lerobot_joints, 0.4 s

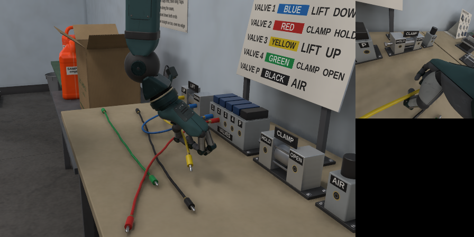R joints 27 80 102 -36 38, 499 -185 56, 20 31 -93, 54 -82 -16, 17, tips 18 23 106, 17 67 107, 6 43 75. Torso joints 935. Base. Camera 187 -928 406, 32 89 -32, 94 -34 1
{"j1.pos": 26.7, "j2.pos": 80.4, "j3.pos": 102.2, "j4.pos": -35.5, "j5.pos": 37.9, "grip.pos": 18, "thumb_x.pos": 18.0, "thumb_y.pos": 22.9, "thumb_z.pos": 105.9, "index_x.pos": 17.4, "index_y.pos": 66.7, "index_z.pos": 107.5, "middle_x.pos": 6.1, "middle_y.pos": 43.3, "middle_z.pos": 74.8, "t1.pos": 935.1, "forward.pos": 0.0, "left.pos": 0.0, "turn_left.pos": 0.0}

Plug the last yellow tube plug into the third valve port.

{"j1.pos": 24.4, "j2.pos": 71.6, "j3.pos": 106.1, "j4.pos": -15.0, "j5.pos": 66.0, "grip.pos": 15, "thumb_x.pos": 16.9, "thumb_y.pos": 26.7, "thumb_z.pos": 105.6, "index_x.pos": 17.1, "index_y.pos": 65.9, "index_z.pos": 107.7, "middle_x.pos": 6.2, "middle_y.pos": 43.7, "middle_z.pos": 75.3, "t1.pos": 935.0, "forward.pos": -0.1, "left.pos": 0.0, "turn_left.pos": 0.0}
